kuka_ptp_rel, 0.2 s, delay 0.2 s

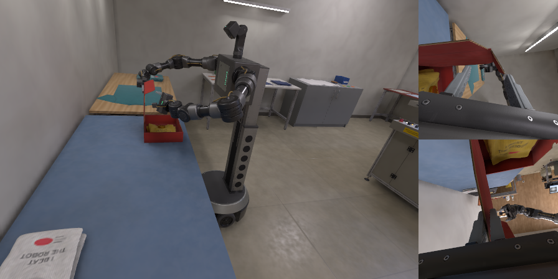R joints 84 38 -104 62 -18 61 -123, 656 -185 249, -1 94 -35, -100 -3 -5, 8. L joints 73 60 -98 108 13 15 -37, 585 185 316, 47 -88 -3, -31 -19 93, 63. Torso joints 789. Base. Camera 622 1415 714, -27 -84 -46, -96 24 12

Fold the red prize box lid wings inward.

R: PTP_REL {A1 0.10, A2 0.05, A3 0.01, A4 0.10, A5 -0.05, A6 -0.02, A7 0.04}
R: GRIP(9.2)
L: PTP_REL {A1 3.38, A2 0.29, A3 -3.44, A4 -2.50, A5 -0.73, A6 4.10, A7 -6.54}
L: GRIP(50.1)
